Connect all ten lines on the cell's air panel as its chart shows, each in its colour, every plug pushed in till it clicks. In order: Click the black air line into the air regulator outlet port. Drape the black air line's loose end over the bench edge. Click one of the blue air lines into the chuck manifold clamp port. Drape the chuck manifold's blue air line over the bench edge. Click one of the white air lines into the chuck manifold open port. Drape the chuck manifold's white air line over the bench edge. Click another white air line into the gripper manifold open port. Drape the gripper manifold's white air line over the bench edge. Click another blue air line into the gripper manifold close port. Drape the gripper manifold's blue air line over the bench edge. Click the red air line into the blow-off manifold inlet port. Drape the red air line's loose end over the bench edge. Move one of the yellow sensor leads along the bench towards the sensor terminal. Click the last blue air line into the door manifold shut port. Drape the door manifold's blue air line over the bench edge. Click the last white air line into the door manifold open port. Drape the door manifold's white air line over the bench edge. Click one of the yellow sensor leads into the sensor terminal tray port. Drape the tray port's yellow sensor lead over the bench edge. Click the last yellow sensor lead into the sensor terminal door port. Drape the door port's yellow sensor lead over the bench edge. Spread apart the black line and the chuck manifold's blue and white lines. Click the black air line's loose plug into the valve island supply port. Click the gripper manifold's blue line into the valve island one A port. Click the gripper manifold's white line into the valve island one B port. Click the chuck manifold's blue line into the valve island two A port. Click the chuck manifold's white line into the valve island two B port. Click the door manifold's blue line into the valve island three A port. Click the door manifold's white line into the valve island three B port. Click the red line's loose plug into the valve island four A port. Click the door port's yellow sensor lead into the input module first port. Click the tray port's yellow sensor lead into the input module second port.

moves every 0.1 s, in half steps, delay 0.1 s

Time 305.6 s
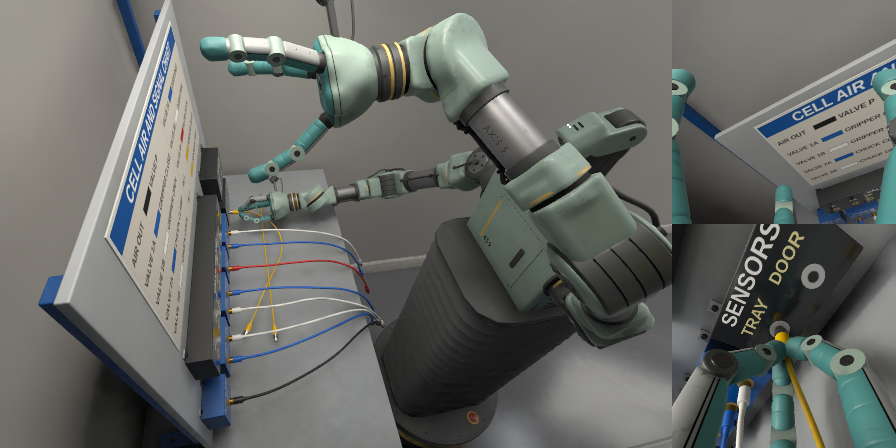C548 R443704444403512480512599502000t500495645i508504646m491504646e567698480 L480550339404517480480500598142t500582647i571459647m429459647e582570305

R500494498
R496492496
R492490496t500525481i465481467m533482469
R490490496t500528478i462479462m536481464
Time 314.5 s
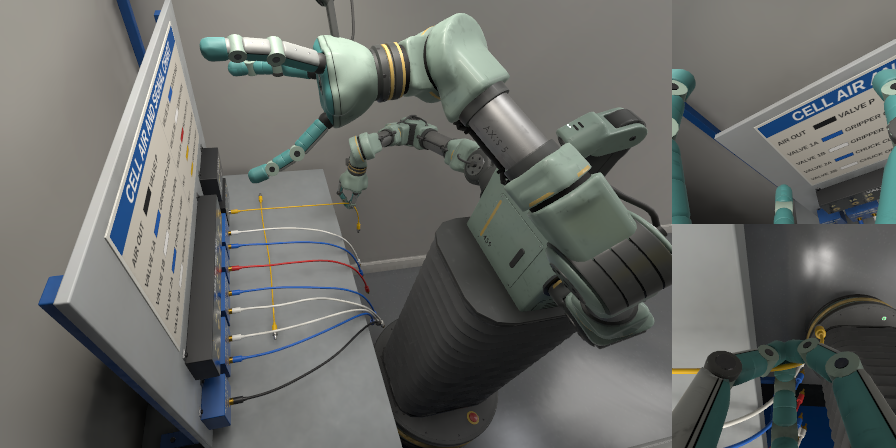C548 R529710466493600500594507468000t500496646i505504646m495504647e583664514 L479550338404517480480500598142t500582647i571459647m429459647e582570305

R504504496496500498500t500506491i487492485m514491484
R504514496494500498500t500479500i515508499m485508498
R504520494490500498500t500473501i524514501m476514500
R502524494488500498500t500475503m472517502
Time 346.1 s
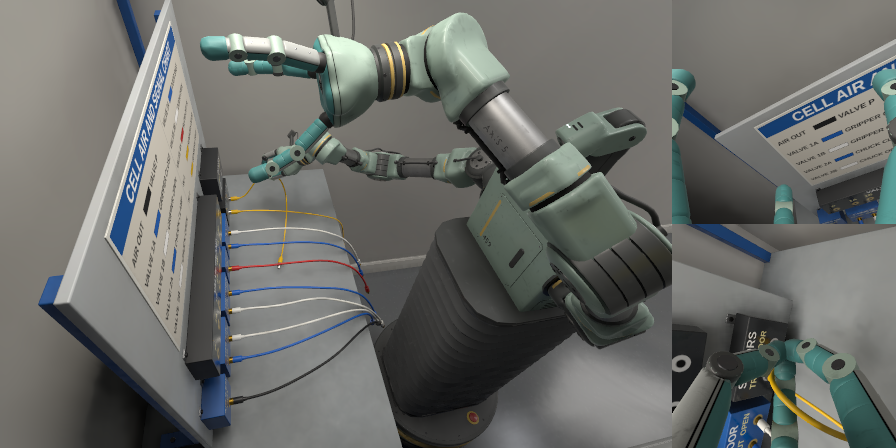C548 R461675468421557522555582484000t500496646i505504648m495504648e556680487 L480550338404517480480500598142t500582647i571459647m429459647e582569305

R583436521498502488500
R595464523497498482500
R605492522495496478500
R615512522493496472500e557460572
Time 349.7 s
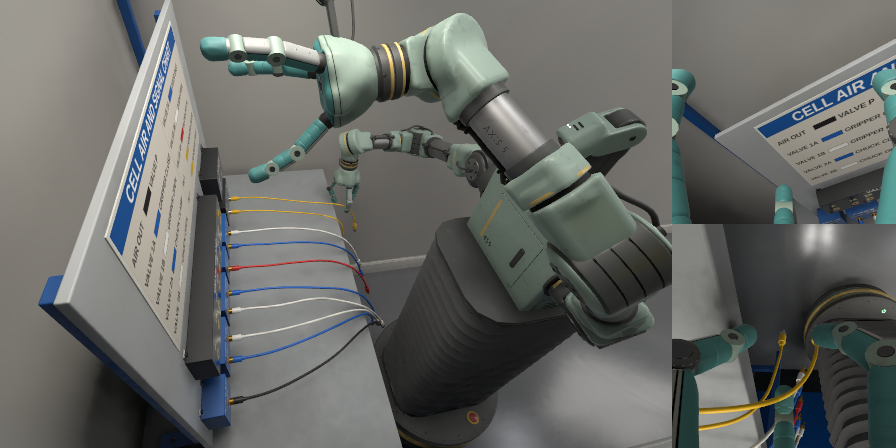C548 R526722478498599485595497468059t500467647i530517647m461523645e592677512 L480550338404517480480500598142t500582647i571459647m429459647e582570305

R504512492488500498500t500499500m508495501
R502496494490500498500t500497500m507495501
R500460494t500496500
R498422496t500495500
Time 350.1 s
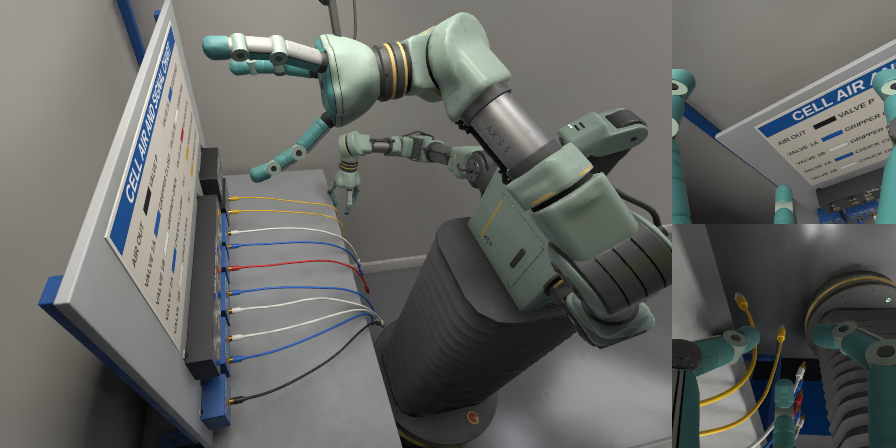C548 R527723477499597478594493468052t500469646i530517647m469518647e593678512 L480550339404517480480500598142t500582647i571459647m429459647e582570305

R500390498e481412531
R504378498t500500501e481404529
R506376498498500500500
R506382498t500502500
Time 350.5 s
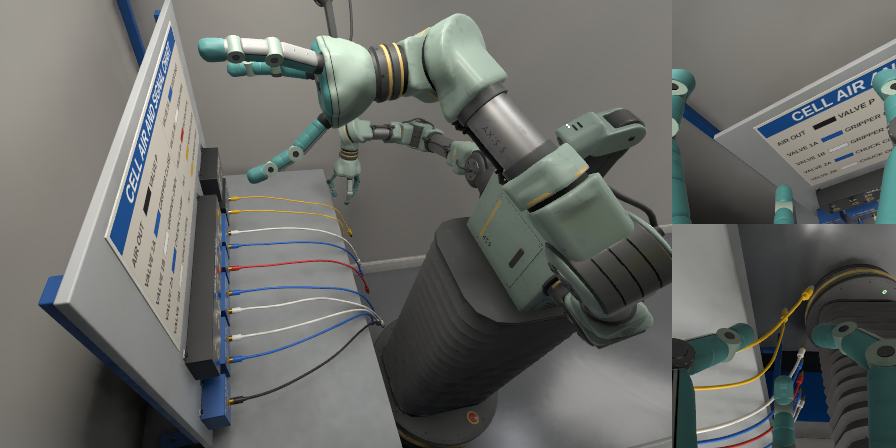C548 R526706477499597477594493468053t500465647i530517647m470517647e590662517 L479550338404518480480500598142t500582647i571459647m429459647e582570305

R504406500
R502430500
R504462500
hold
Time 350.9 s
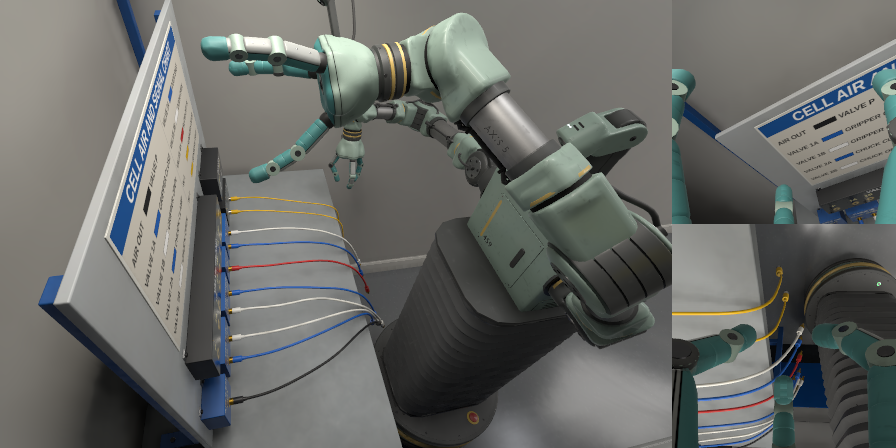C548 R526691476500597477594493468052t500466647i530517647m470517647e589649519 L480550338404517480480500598142t500582647i571459647m429459647e582570305

hold
hold
hold
hold
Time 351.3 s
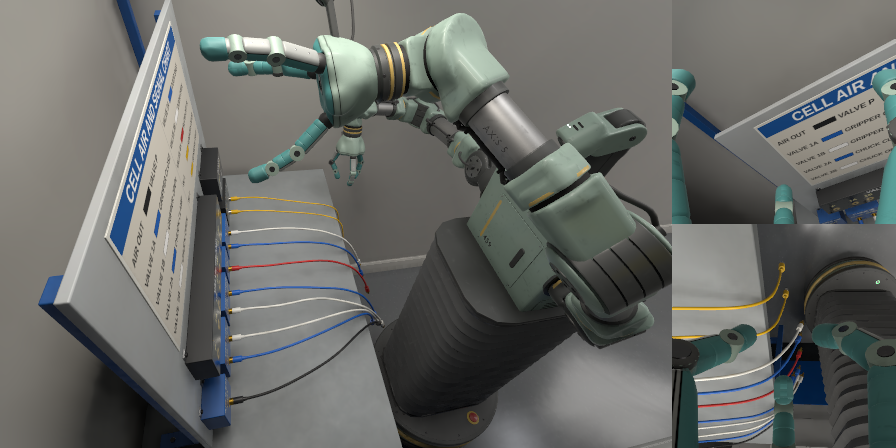C548 R527689476500597476594492468052t500466647i530517647m470517647e589649519 L480550339404517480480500598142t500582647i571459647m429459647e582570305

hold
R504498500
hold
hold
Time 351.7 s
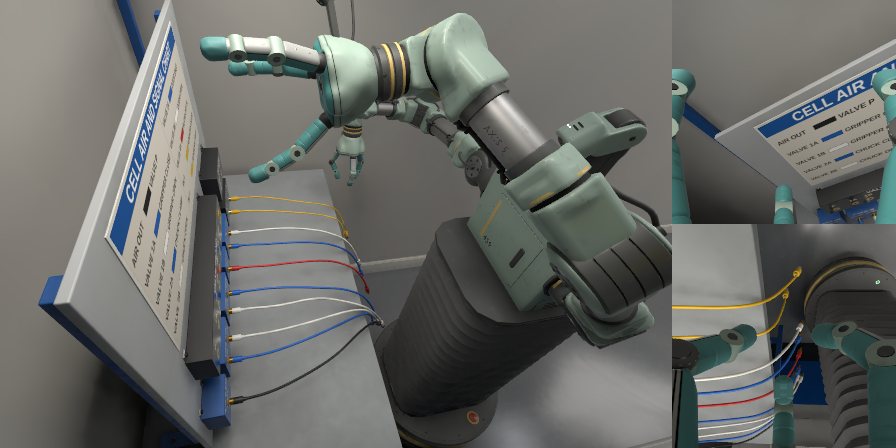C548 R527690477500597476594492468052t500466647i530517647m470517647e589649519 L480550339404517480480500598142t500582647i571459647m429459647e582570305

R506498500
hold
hold
hold
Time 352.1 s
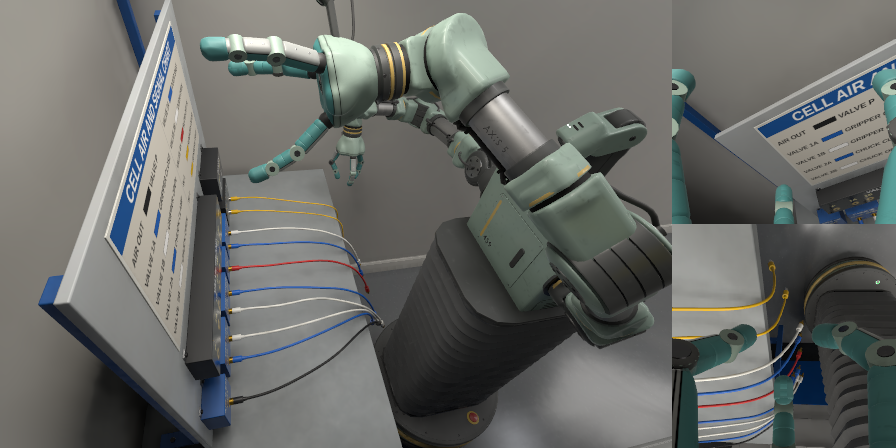C548 R527690477500597476594492468052t500466647i530517647m470517647e589649519 L480550339404517480480500598142t500582647i571459647m429459647e582570305

hold
hold
B498500500
B489502501
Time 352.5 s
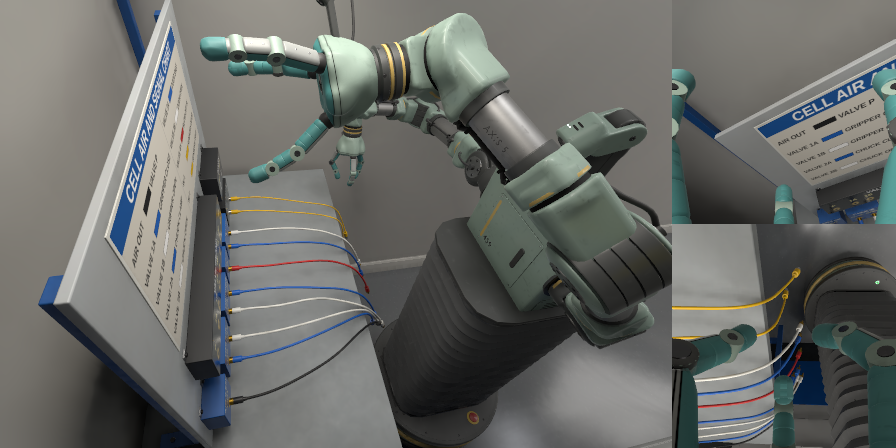C548 R527690477500597476594492468052t500466647i530517647m470517647e589649519 L480550339404517480480500598142t500582647i571459647m429459647e582570305

B478504503
B474505503
B483504502
hold
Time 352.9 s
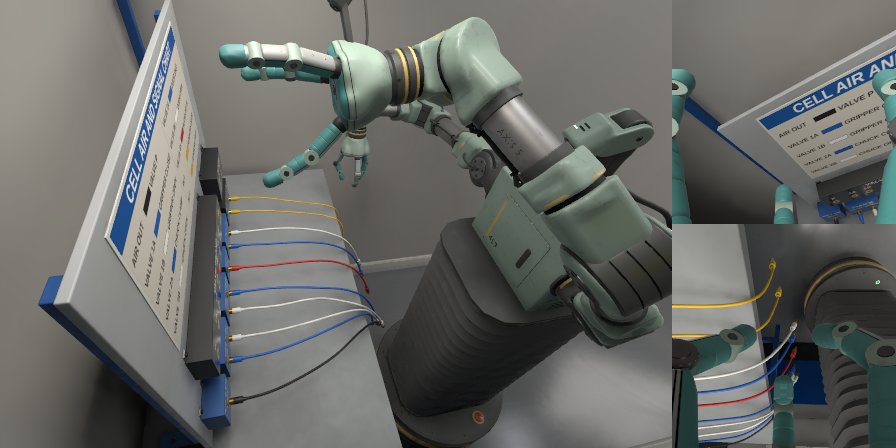C548 R534689476500597476595493469052t500466647i530517647m470517647e597649519 L489550338404517479479500598142t500582647i571459647m429459647e592569304

hold
hold
hold
hold
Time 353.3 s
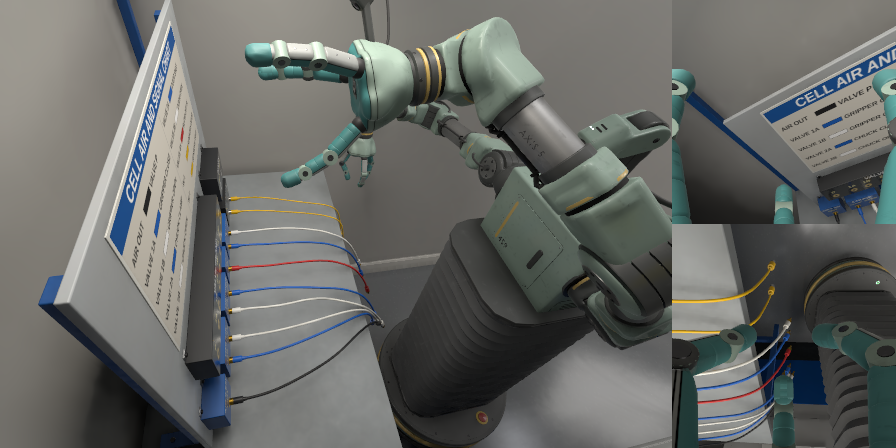C548 R533690476500597476595492469052t500466647i530517647m470517647e596649519 L486551338404518479479501598142t500582647i571459647m429459647e590570305

hold
hold
hold
hold
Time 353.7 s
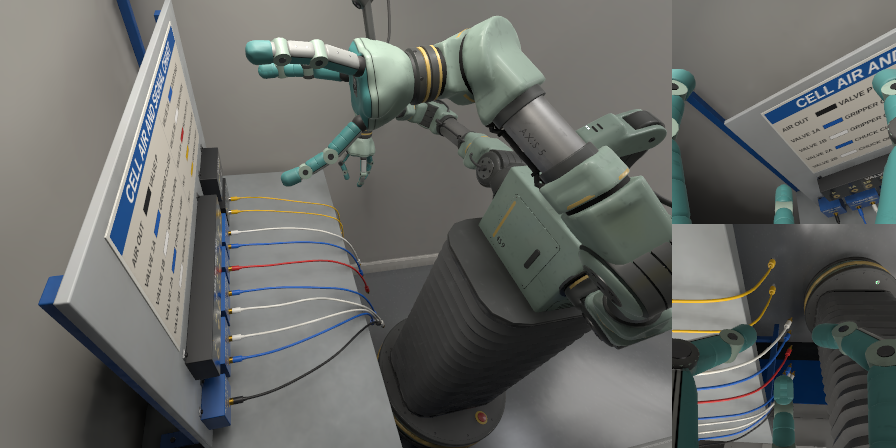C548 R535689476500597476595493469052t500466647i530517647m470517647e597649519 L490549337404517479479500598142t500582647i571459647m429459647e591570304

hold
hold
hold
hold
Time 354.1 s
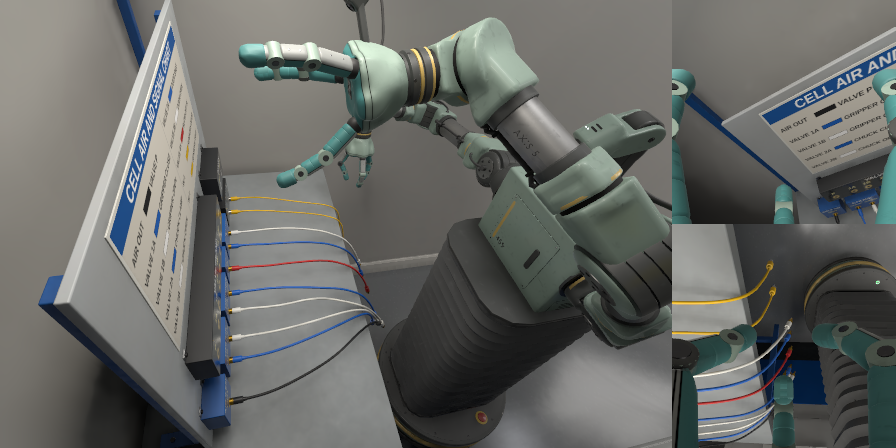C548 R534690476500597476595492469052t500466647i530517647m470517647e597649519 L488550338404518479479500598142t500582647i571459647m429459647e591570305

hold
hold
hold
R499498484502500500500t500502500i497499500m503499500
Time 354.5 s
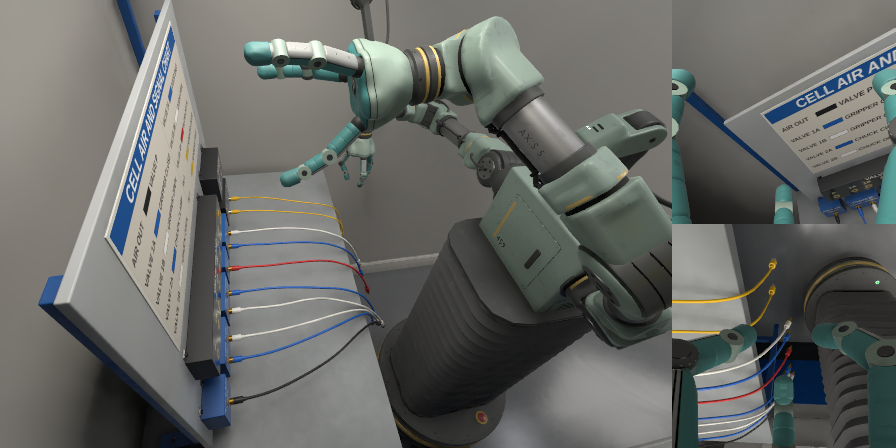C548 R535690476500597476595493469052t500466647i530517647m470517647e597649519 L489550337404517479479500598142t500582647i571459647m429459647e591570305

R493498466504500498500t500505500i495497500m505497500
R485500437506500496500m505497500
R476500415510498496500t500505500i495497500m505497500 L504498496
R466500394512498497500t500505500i495497500m505497500
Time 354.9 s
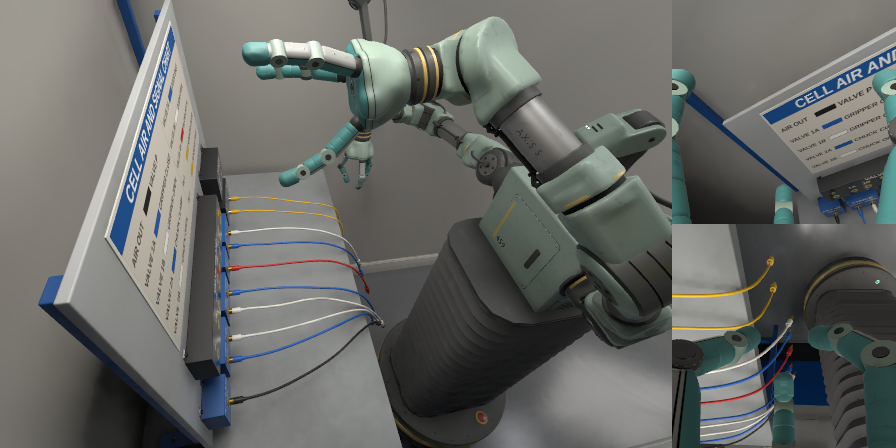C548 R533690470501598479594492468042t500471647i525515647m475514647e588654515 L489550338404517479479500598142t500582647i571459647m429459647e591570305

R461498378514498497500t500505500i495497500m505497500
R459496370514498497500t500505500i495497500m505497500e377508417
R460496368516498497500t500505500i495497500m505497500e380486411
R459498370516498497500t500505500i495497500m505497500e384476401
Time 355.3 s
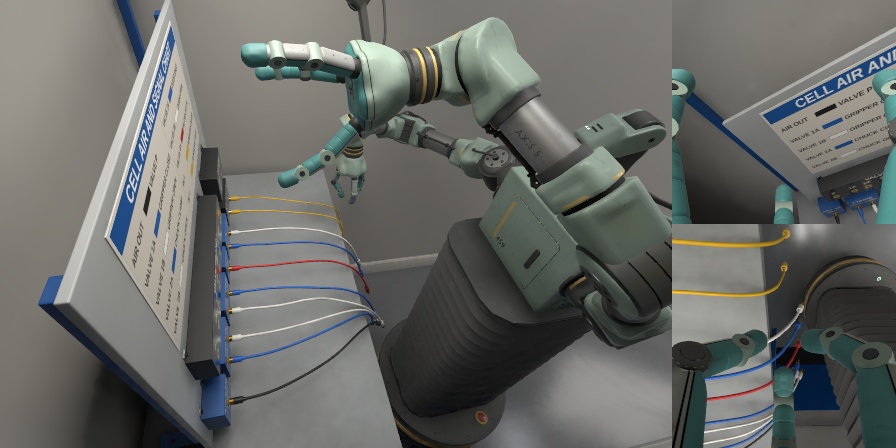C548 R526691449504599487595492469029t500477647i519511647m481511647e567657501 L488550337404518479479500598142t500582647i571459647m429459647e591570305

R461498370514498495500t500505500i495497500m506497500e392472395
R462500368514498495500t500505500i495497500m506497500e399472386
R462500368514498495500t500505500i495497499m506497499
R462502368514498497500t500505500i495497499m506497499
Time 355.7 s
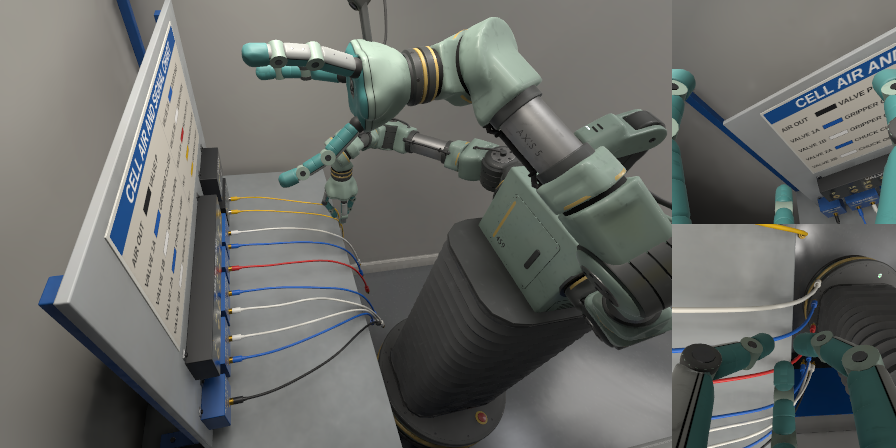C548 R519691427508600496595491469015t500484647i514508647m487507647e549651482 L488550337404517479479500598142t500582647i571459647m429459647e591569305

R465502370514498499500t500505500i495497500m505497500
R477506371510500502500t500505500m504497500e443480377
R493510374508500508500t500505500i496498500m505497500e457490386
R509516376503500514500t500505500i495497500
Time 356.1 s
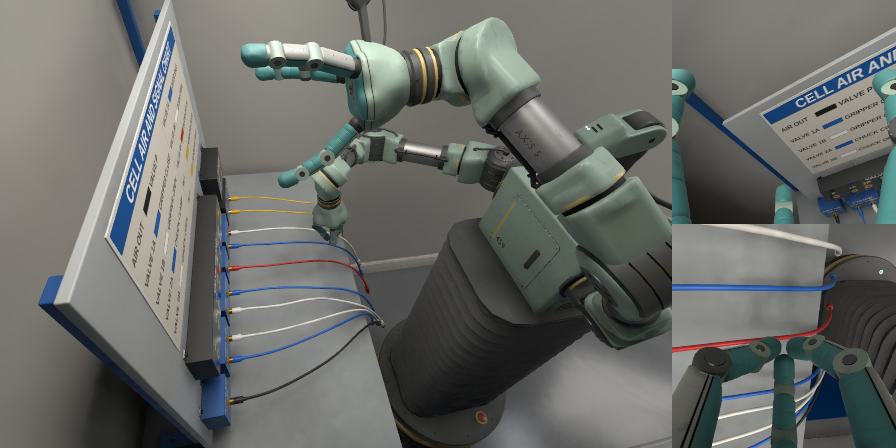C548 R513692405509599504595492470003t500490647i509505647m493504647e539647461 L488550337404518479479500598142t500582647i571459647m429459647e591570305

R519520379501500516500t500505500i495497500
R523522381499500518500t500511494i486492491m515491490
R525524381499500518500t500506497i493496496m508495496
R525524381501500520500m507496496e492526396
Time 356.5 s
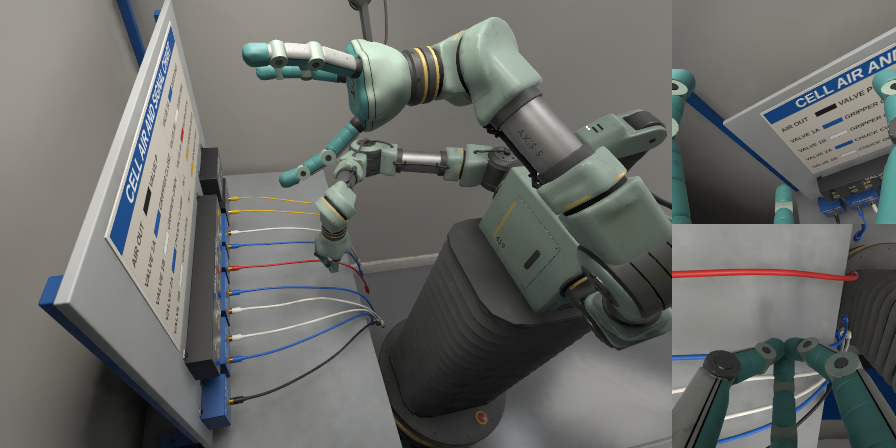C548 R515696384500600506595502469000t500493647i506504647m494503647e535650444 L488550337404517479479500598142t500582647i571459647m429459647e591569305

R527524379501500518500e499528392
R525524379501500520500
R525522381499500518500
R525524391499500518500i494496496
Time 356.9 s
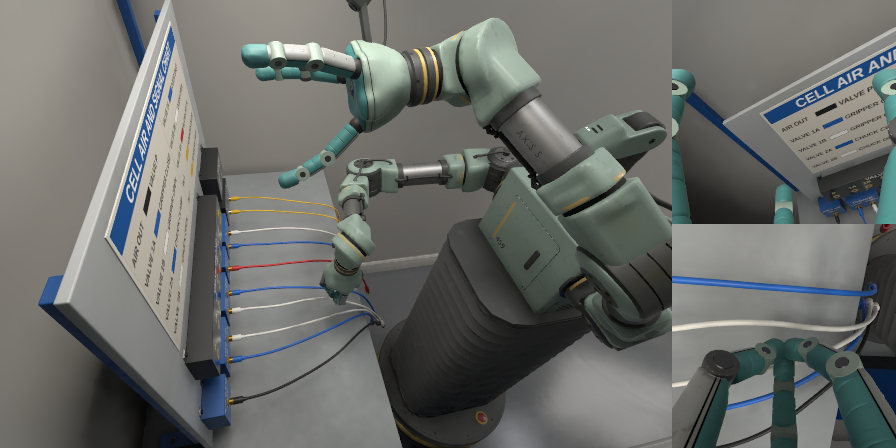C548 R518701363489599507594513470000t500493647i506504648m494504648e535653425 L488550337404518479479500598142t500582647i571459647m429459647e591569305

R522528405499500516500t500505497
R515536431
R510542460t500504498m506497497
R507548484498500504500t500512493i485491490m517491489e517554483
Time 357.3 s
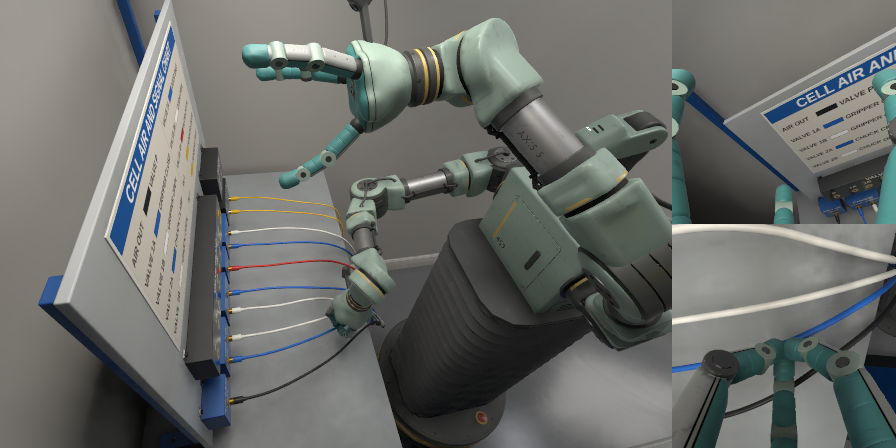C548 R521707347481598507593520469000t500493647i507504647m494503648e538657412 L489550337404517479479500598142t500582647i571459647m429459647e591569305

R506548494t500526482i469482472m532482471
R512542491496500502500t500537470i459476452m542475450
R521532481494500500500t500536470i459477451m542475449
R533518467490500498500
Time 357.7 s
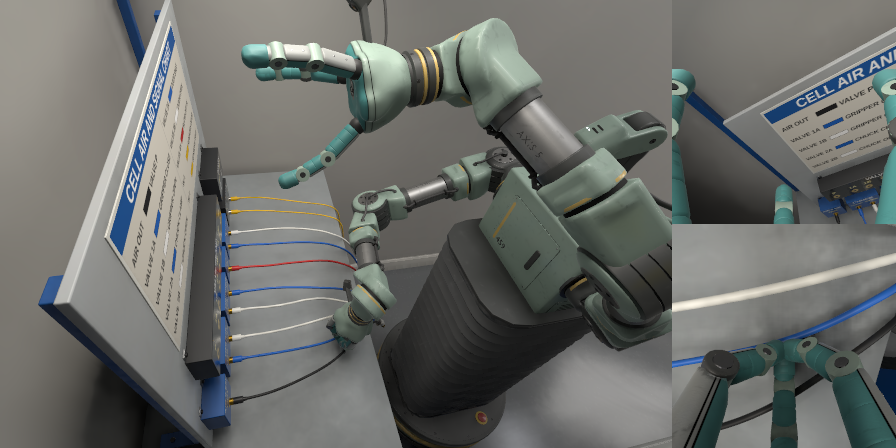C548 R522715345480598506593521469000t500495646i505503646m496503647e540665411 L488550337404518479479500598142t500582647i571459647m429459647e591570305

R542508458488498497500i459477452
R548498450484500497500
R550496448484500497500
R552496448484500497500
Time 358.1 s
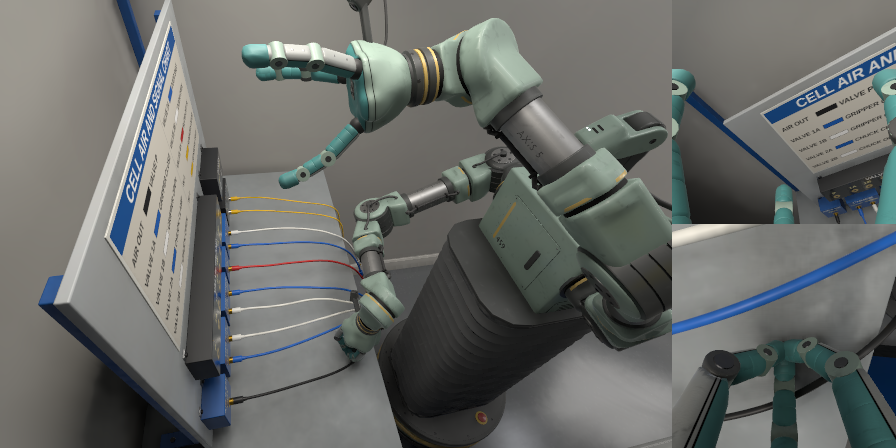C548 R529717337482598499593517468000t500495646i505503646m496503647e542668407 L488550337404517479479500598142t500582647i571459647m429459647e591569305

R552496448484500497500
R550496450484500495500e519526475
R548494452484500495500
R538484462486500497500
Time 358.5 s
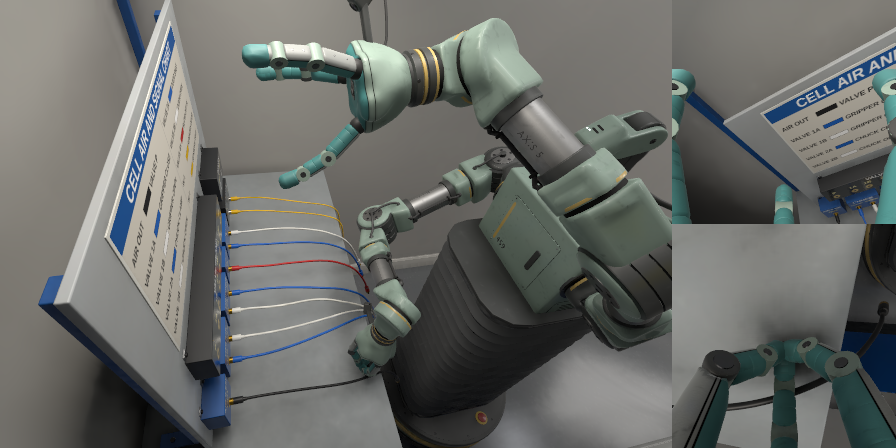C548 R538717328484598489594512467000t500495646i505503646m496503647e545671402 L488550337404517479479500598142t500582647i571459647m429459647e591570305

R521468477488500499500
R500452496
R481438513
R463436528502500500500
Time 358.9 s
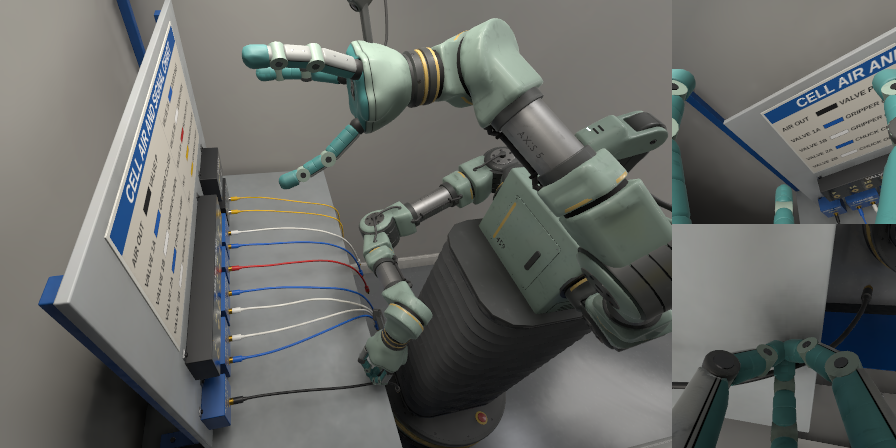C548 R541711324484597483594509466000t500495646i505503646m496503647e544668402 L489550337404517479479500598142t500582647i571459647m429459647e591570305

R450448540506500500500
R436468551512500501500
R425484561516500503500t500530476i464479461m537479460e485478527
R417494565520500505500t500525481i469482470m532482469e489486526
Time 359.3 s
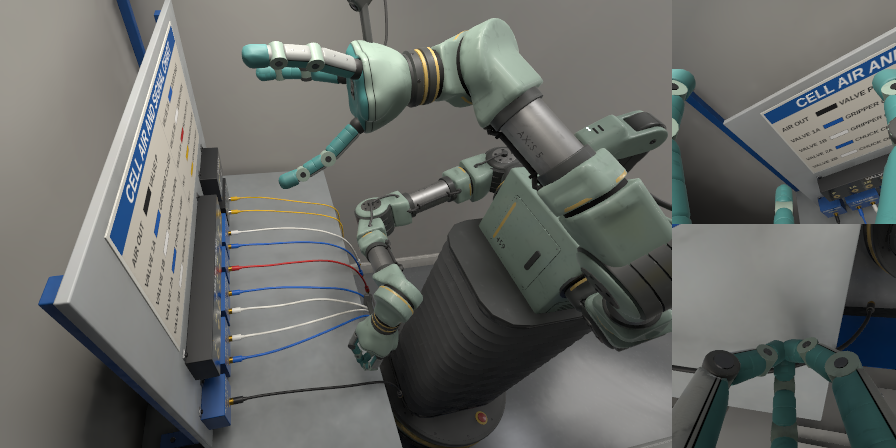C548 R531704330484598488594511466000t500495646i505503646m496503647e540661407 L488550337404517479479500598142t500582647i571459647m429459647e591570305

R415500566520500505500t500519487i476485479m526486478
R415502566520500505500t500513491i483489486m519490485
R417502565520500505500t500506496i491493493m510494493
R430500555518500505500t500501499i498497498m503498498
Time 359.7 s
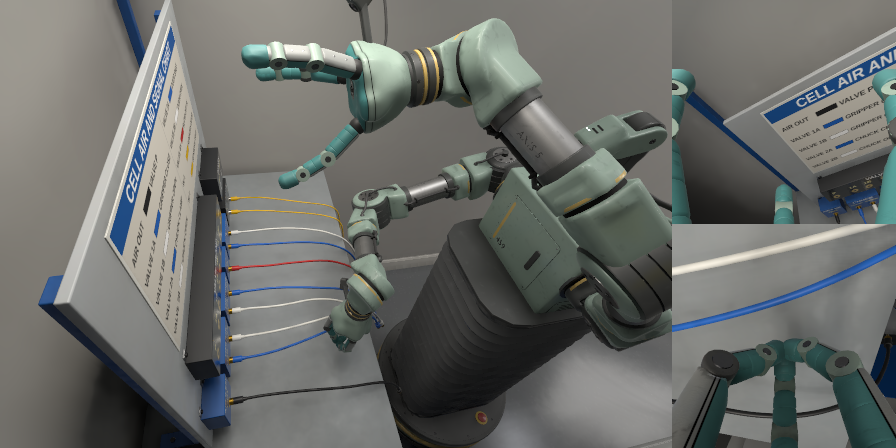C548 R516704342482598499593517468000t500494646i506503646m495503647e538659411 L488550337404518479479500598142t500582647i571459647m429459647e591570305

R446500542m503499498
R469498527508500502500t500510494i487492491m514492491
Rt500524483i471483473m531483472
Rt500535471i460477454m541477452
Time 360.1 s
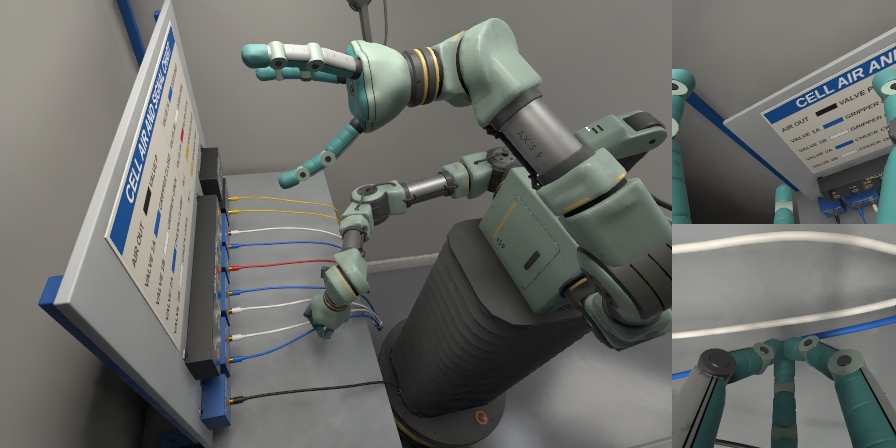C548 R507704349481598506593520469000t500493646i507502646m495503646e538657412 L488550337404517479479500598142t500582647i571459647m429459647e591570305

Rt500535471i460478453m540476451
Rt500534472i460478454
hold
Rt500534472i459478454m540475452
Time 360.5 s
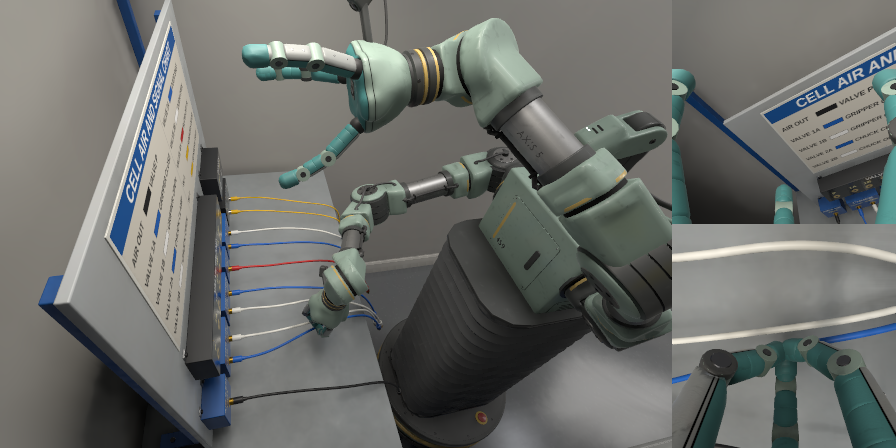C548 R507704349480598507593521470000t500495644i506502645m497504646e538657412 L488550337404517479479500598142t500582647i571459647m429459647e591570305

hold
R500496502
hold
Rt500534472i458477453m540474451
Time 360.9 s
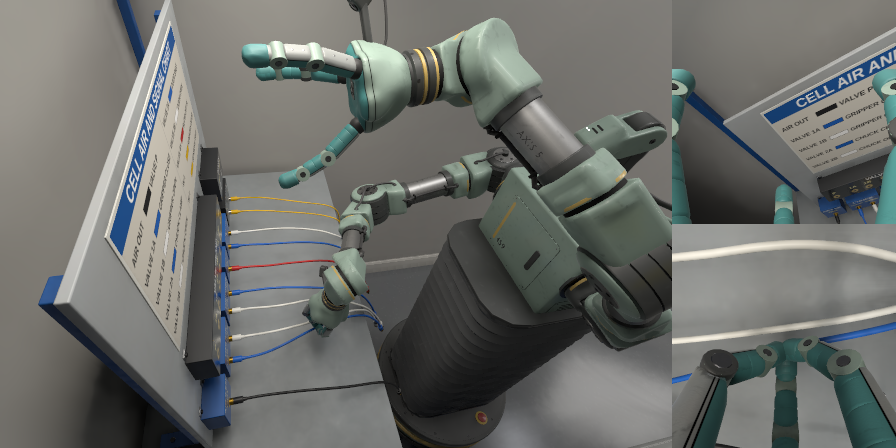C548 R507704349480598507593521470000t500495645i506502645m497504646e538657412 L488550337404517479479500598142t500582647i571459647m429459647e591570305

hold
hold
hold
hold
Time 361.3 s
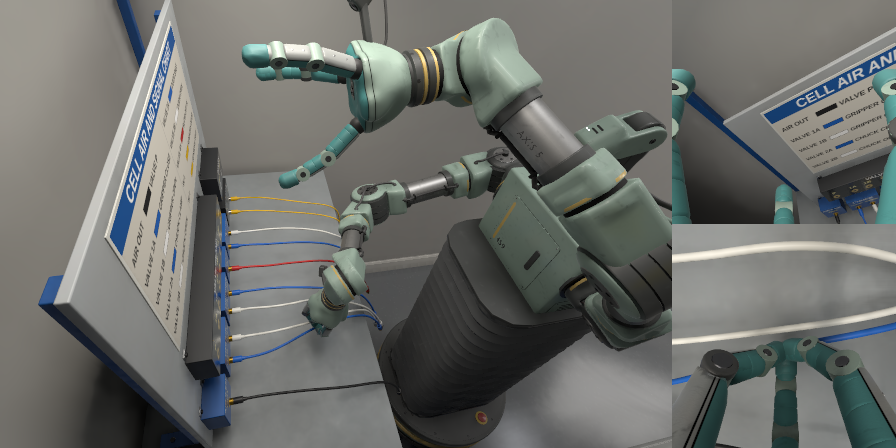C548 R506704349480598507593521470000t500495645i506502646m497504646e538657412 L488550337404517479479500598142t500582647i571459647m429459647e591570305

hold
R490494496
R473490487
R447484474
